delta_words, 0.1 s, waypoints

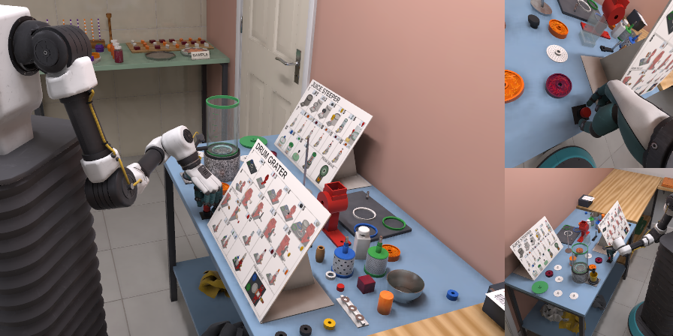R -108 786 1295, -9 99 4, 91 10 -40, 19, tips 15 23 124, 15 70 125, 6 43 75, -10 40 66, -21 39 60. Base. Camera 822, 2 45 89, 100 -4 0

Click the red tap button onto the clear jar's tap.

R right 0 tipaway 0 close 8t500507500i500494500m500500499r500500500l500500500 B500500500
